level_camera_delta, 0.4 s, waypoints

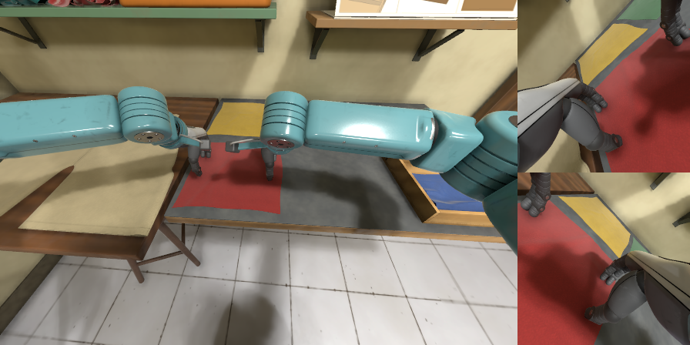R 30 336 347, 0 100 0, 7 0 100, 58, tips 15 11 124, 21 83 126, 4 84 125. L -155 336 363, 0 100 1, -6 1 -100, 57, tips 15 -11 124, 21 -83 126, 4 -84 126. Base. Head 4 46. Camera 353, 0 72 69, 100 0 0

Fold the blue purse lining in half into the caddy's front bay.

R500504500500500500501t500500501i500500500m500500500 L500504500500500500501t500500500i500500500m500500500 B500500500 E500500
